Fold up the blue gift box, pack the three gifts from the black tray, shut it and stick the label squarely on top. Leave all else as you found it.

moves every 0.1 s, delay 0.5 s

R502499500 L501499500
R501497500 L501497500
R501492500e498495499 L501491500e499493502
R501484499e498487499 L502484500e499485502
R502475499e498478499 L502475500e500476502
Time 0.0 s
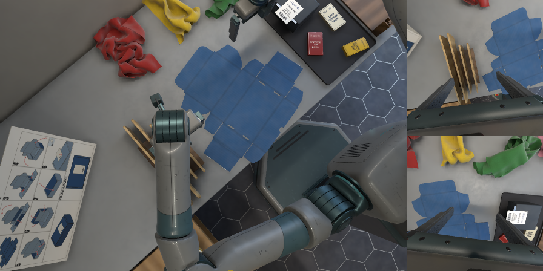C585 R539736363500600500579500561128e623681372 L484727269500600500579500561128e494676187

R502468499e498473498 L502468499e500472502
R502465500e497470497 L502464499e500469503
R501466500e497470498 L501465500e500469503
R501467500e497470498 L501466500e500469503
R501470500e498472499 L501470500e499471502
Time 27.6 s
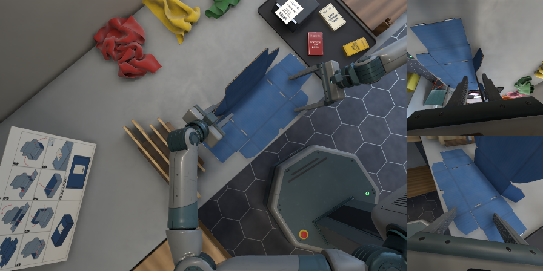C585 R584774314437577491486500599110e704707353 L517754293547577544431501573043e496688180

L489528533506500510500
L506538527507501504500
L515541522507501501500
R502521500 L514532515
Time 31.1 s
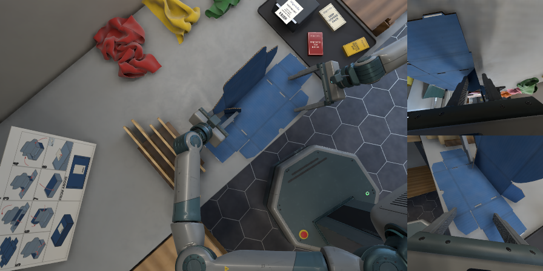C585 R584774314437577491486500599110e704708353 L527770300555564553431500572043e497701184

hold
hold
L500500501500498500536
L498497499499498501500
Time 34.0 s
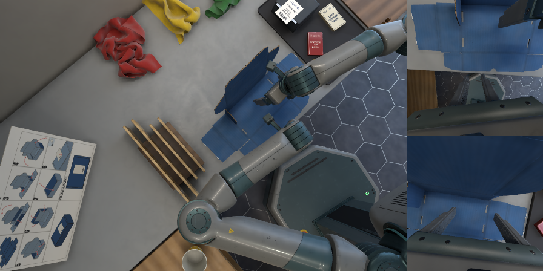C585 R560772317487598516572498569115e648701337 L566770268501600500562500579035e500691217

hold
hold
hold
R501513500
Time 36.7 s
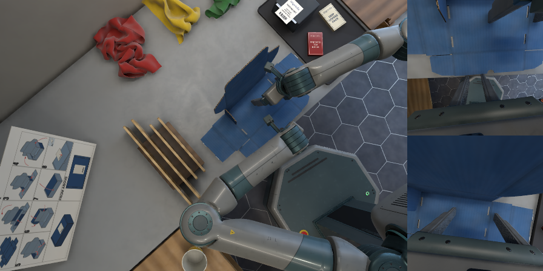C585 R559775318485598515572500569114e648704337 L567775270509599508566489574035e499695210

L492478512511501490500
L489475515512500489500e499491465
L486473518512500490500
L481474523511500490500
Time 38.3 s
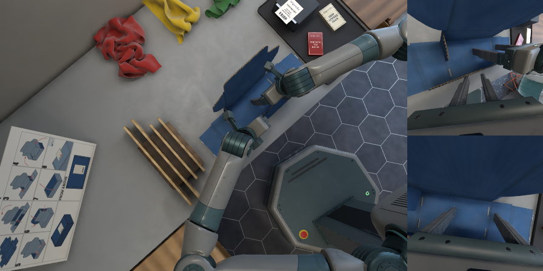C585 R559775318485598516574500568114e648704337 L551761286542584535564445554035e496692184

hold
hold
hold
L501520502
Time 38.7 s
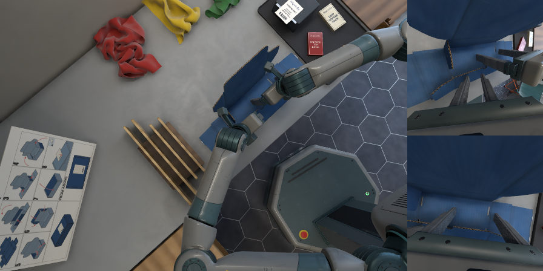C585 R559775318485598516574500568114e648704337 L548765289542584536564445554033e496694186

hold
hold
L503514500
L503517500
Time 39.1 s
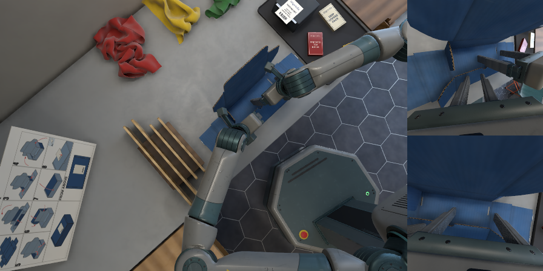C585 R559775318485597517574500568114e648704337 L547767290540584537564445554033e496694186

L503519499
L503520499
L503521499
L504522499
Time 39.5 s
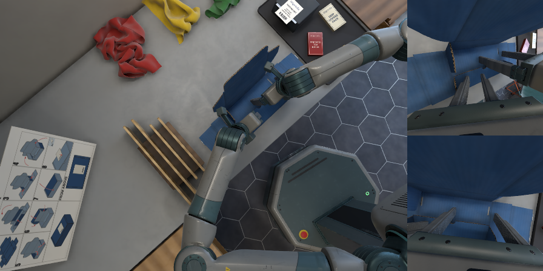C585 R559775318485598516574500568114e648704337 L547769290540584537564446554034e496695187

hold
hold
L504519499
L504505494
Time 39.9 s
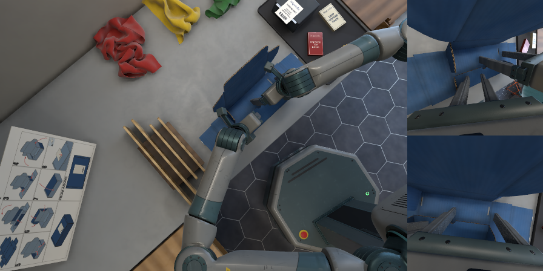C585 R559775318485597516574500568114e648704337 L547769290540584537564446554033e496695187

L505490489
L512477480
L520470471496499497508
R504521499 L527477461494491495500
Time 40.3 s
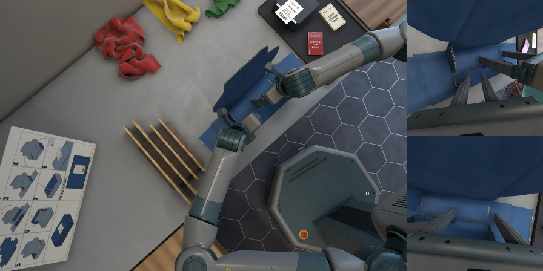C585 R559775318485597517574500568114e648704337 L547769290539584538565446554033e496695187

R504520499 L530491456491483492500
L525503456486472488500
L518507461483464485500e504497469
R503521499 L510507468481459483500e504496472
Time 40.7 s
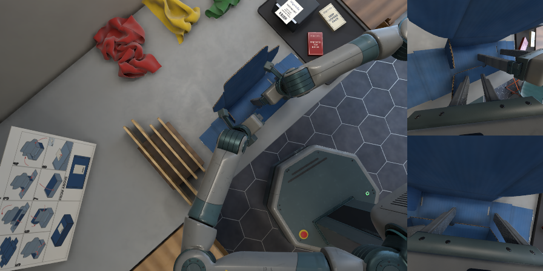C585 R559775318486598516574500568114e648704337 L550764286541584536564446555040e496693183

L506506472480457482500
L503506474479455481500
L501506474479455481500
L497506473479455481500
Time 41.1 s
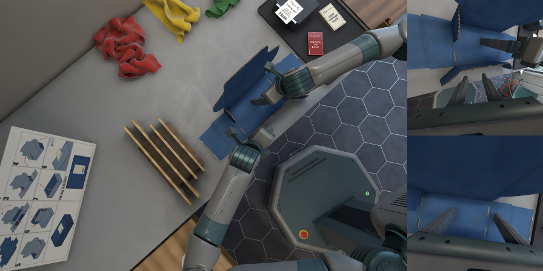C585 R559775318485598516574500568114e648704337 L557763273540584536542448574042e497692172

L492506472479455482500
L487507471479454482500
L484508473480457482500
L487506480485468487500
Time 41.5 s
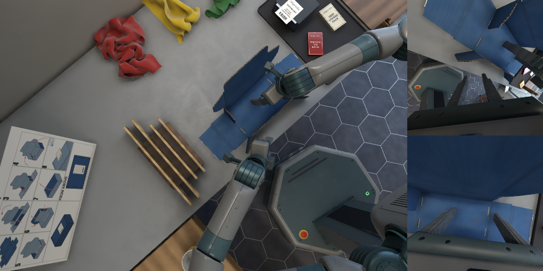C585 R559775318485598516574500568114e648704337 L558764265540584536499461592042e498691166

hold
L496502496496492497500
hold
hold
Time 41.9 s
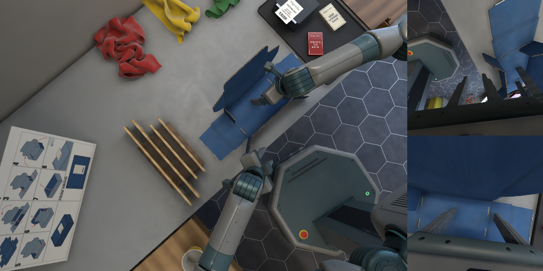C585 R559775318485598516574500568114e648704337 L555766255538585537444490582042e501690153

hold
L489501510502501498500
L477503520503502496500
L467504528505502495500
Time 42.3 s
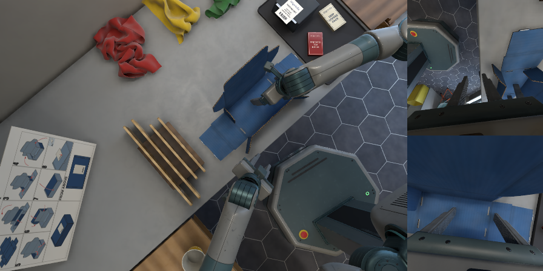C585 R559775318485598516574500568114e648704337 L553767252538585536431500572042e502689150

L463504532505502494500
L465503535506501494500e494505519
L471503539507501493500e493507524
L487504542510500491500e493508527
L504504543511500489500e494513526
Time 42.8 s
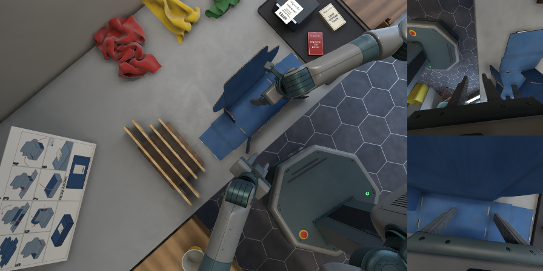C585 R559775318485598516574500568114e648704337 L549768255540583537432500573042e501690152

L520504540511499489500
L529506537509499490500
L524503525
L515500513
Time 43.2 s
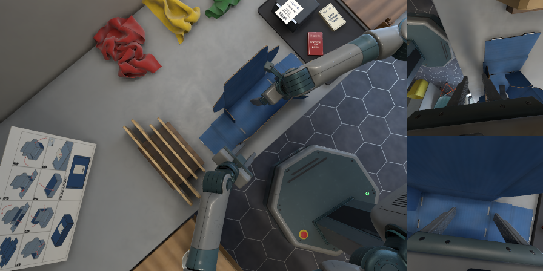C585 R559775318485598516574500568114e648704337 L540768264546579541433501574042e500691156

L507499505502500499500
hold
hold
L500501500500500500460
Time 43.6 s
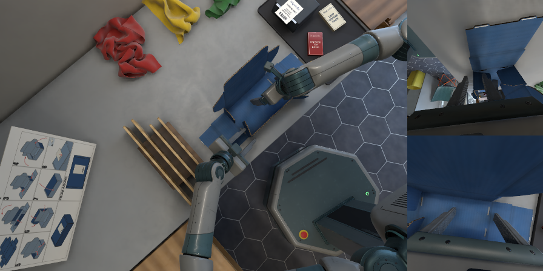C585 R559775318485598516574500568114e648704337 L544770278556567550433501574042e498696166

L500501500500500500460
L500501500500500500475
hold
hold
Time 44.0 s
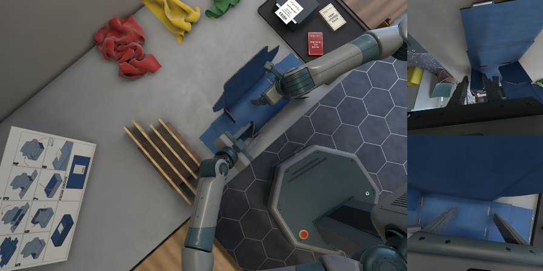C585 R559775318485598516574500568114e648704337 L547770280557565551433500574042e498697167

hold
L499501500500501500536
hold
L500500501
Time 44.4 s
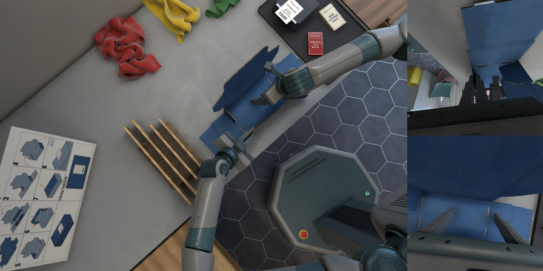C585 R559775318485598516574500568114e648704337 L547770280556565552432500574007e498697166

hold
L495491496498501501500
L482476488495501505500
L470464478494504509500
L462461471495509511500
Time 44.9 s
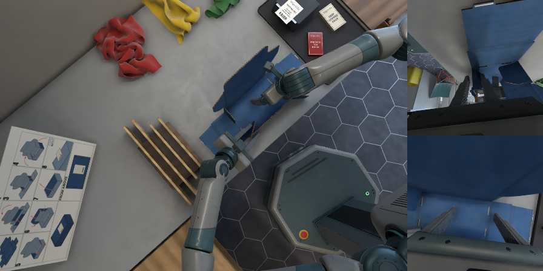C585 R559775318485598516574500568114e648704337 L547770280556565552432500574043e498697166

L460471467499519513497
L459485465504531514500
L460497469507541516490
L463504477506546519500e494496523
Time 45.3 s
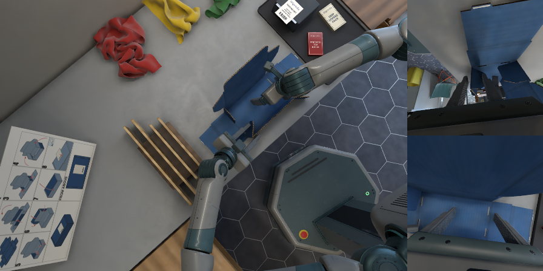C585 R559775318485598516574500568114e648704337 L545768279556566550433500574043e498696165

L467507485505547523489
L468509491503547526500
L468509493503547528491
L467510495502547528500
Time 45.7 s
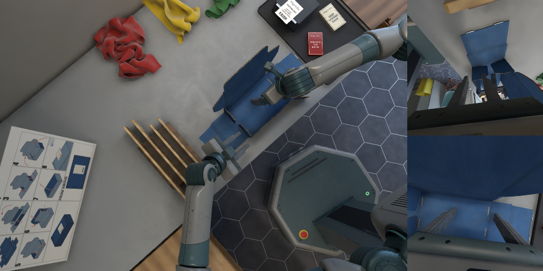C585 R559775318485598516574500568114e648704337 L531758268554575538450491586029e499690160

L466510496503546528492
L467513497503546528500
L468518499503546529500
L470525500503546529500e499502513
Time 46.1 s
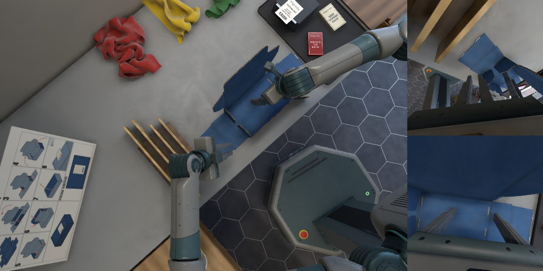C585 R559775318485598516574500568114e648704337 L521759263548586517501480598008e497689169

L476525501502539524500e499502510
L485518501501526516500
hold
L498503501
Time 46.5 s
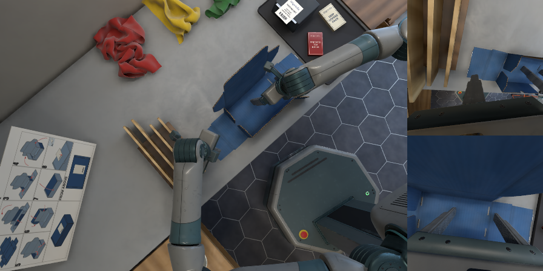C585 R559775318485598516574500568114e648704337 L512762261529596504547483587000e496688175

hold
hold
hold
L500509500
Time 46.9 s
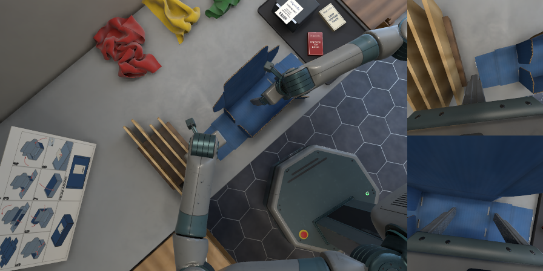C585 R559775318485598516574500568114e648704337 L504769261503600500581498558000e496689178

L500517500500499500500
L500521500
L501518501
L502511503
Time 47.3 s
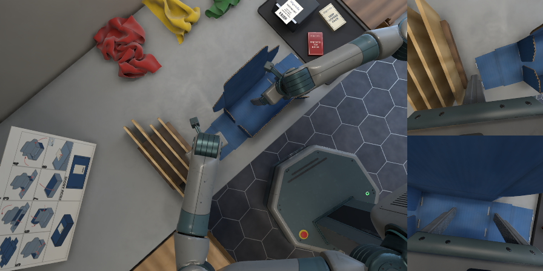C585 R559775318485598516574500568114e648704337 L503770261500600500584500554000e496689178

L504506504
L505502505
L506501506502500501500
L505501505507500504500
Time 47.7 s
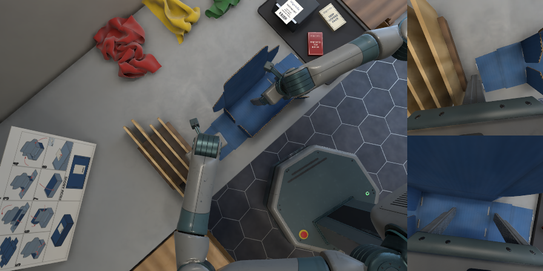C585 R559775318485598516574500568114e648704337 L503775261500600500583500555000e496691179

L503500504513500508500
L503499503518496512500
L503498503520492513500
L504498503520486513500
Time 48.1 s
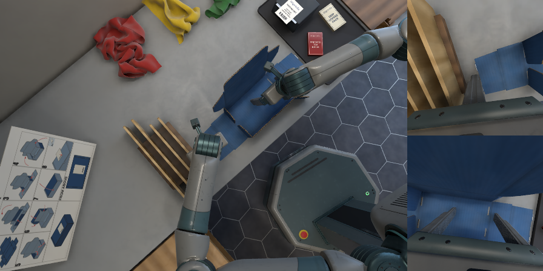C585 R559775318485598516574500568114e648704337 L504776262499600500583501556000e496691180

L505498503518481510500
L504496503515479505500
L503495502512480499500
L504491503513486492500
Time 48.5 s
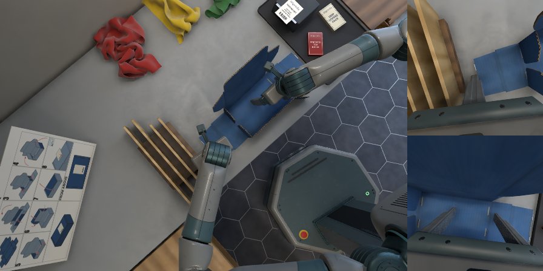C585 R559775318485598516574500568114e648704337 L504776262487598515581502558000e497692171

L505486505516492487500
L506481507518497483500
L507477508519500482500
L509475509517502481500
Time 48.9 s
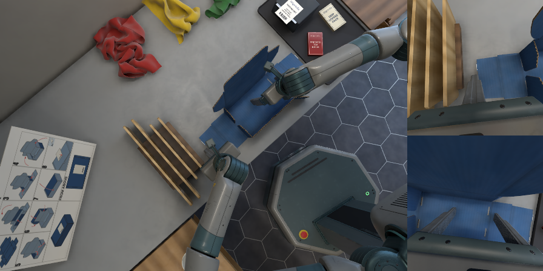C585 R559775318485598516574500568114e648704337 L505775262474593527567497574000e498693165

L510474511514503481500
L512475514510507482500
L515476517507511483500
L517479522505516484500
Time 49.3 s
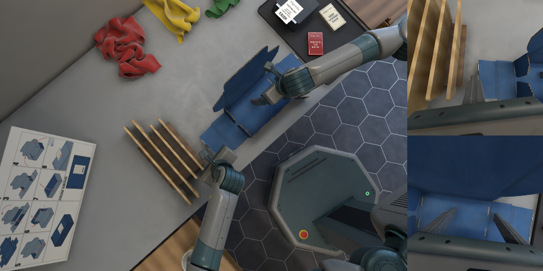C585 R559775318485598516574500568114e648704337 L506771263483591538561479577000e500691158

L519482524504518486540
L515487520503514490540
L510492513502508494540
L505496506501504498530
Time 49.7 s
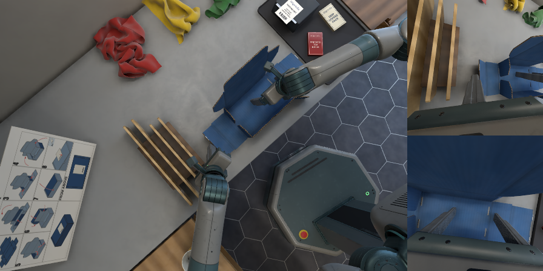C585 R559775318485598516574500568114e648704337 L509763266506586551558456568000e502688149

hold
hold
L502501503501500499500e499497502
L510503513503500496500
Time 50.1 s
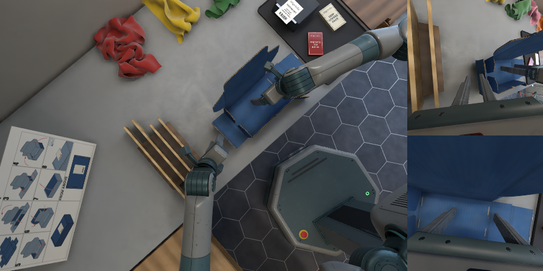C585 R559775318485598516574500568114e648704337 L513758271523583551561447558040e501688153

L519505524506500494500
L527506533507500493500
L531505537506499493500
L533503537504499495500
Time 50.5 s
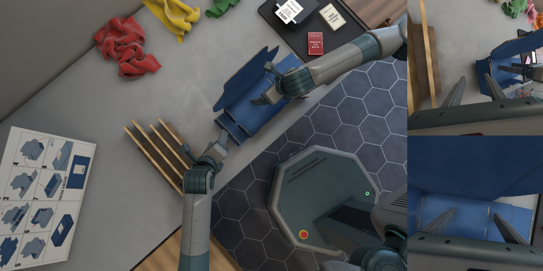C585 R559775318485598516574500568114e648704337 L514758272525582551562445556057e501688154

L533502535
L530503529498500502500
L524505523495500506497
L517507515490500511500e494496540
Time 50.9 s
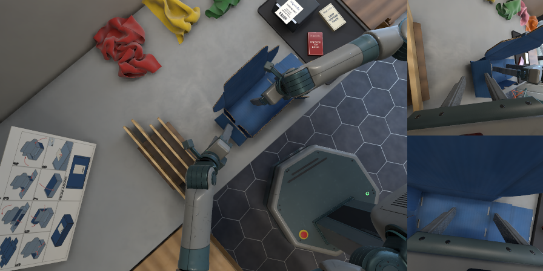C585 R559775318485598516574500568114e648704337 L521759280531577556558438553057e499690160

L509509508486500515493
L504513504483500518500
L501517502482500519493
L499522501482500520500
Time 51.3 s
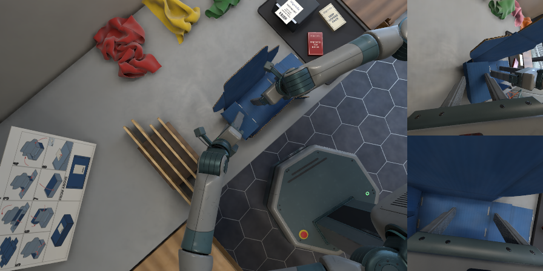C585 R559775318485598516574500568114e648704337 L530760289531576557557437553058e498692167

L499527500482500519494
L499531499482500519500
L499531500482500518500
L495523496486500515500
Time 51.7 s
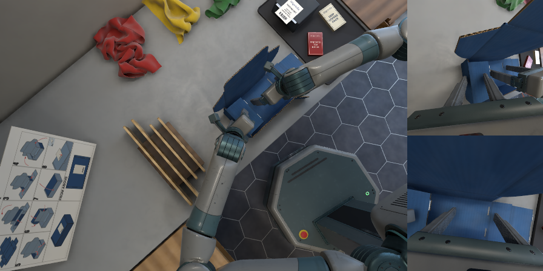C585 R559775318485598516574500568114e648704337 L533762291516589543567458561044e496690183

L492514493489500512500
L491507492
L494502494497500504462
hold
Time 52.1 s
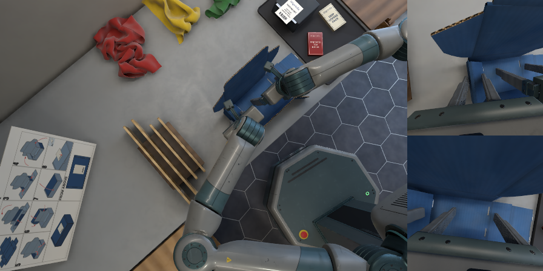C585 R559775318485598516574500568114e648704337 L532769291499596527572482567038e496690196

hold
hold
L501500501
hold
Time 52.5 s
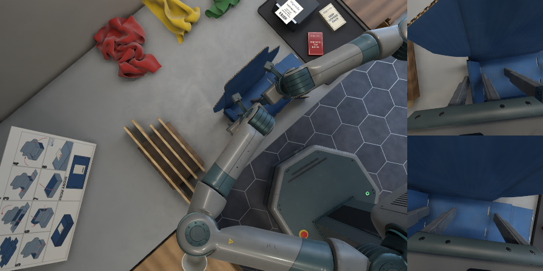C585 R559775318485598516574500568114e648704337 L530773289486598516574499568038e497691207

hold
R506504497501499499473
R508486495501499499460
R510468492501499499460e501480505
R511451494501500500460e502470507 Le500497503
R510441492501500500460
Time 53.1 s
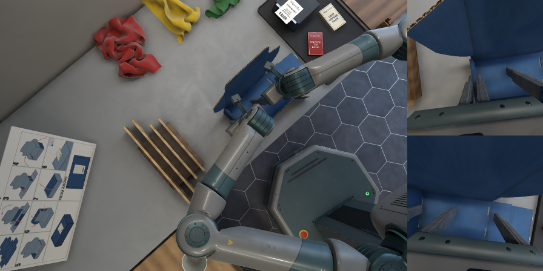C585 R559775318485598516573500568114e648704337 L529773289486598516574500568009e497691206

R510443492501501500460
R507459494500501500466
hold
R503491498
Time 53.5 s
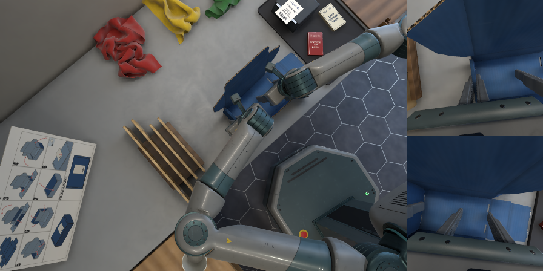C585 R560771317486598516573499568059e649702338 L529773289486598516574500568009e497690206

R503496498498501500500
R509495486489510500500
R514492473478520501500
R514492465469529502500
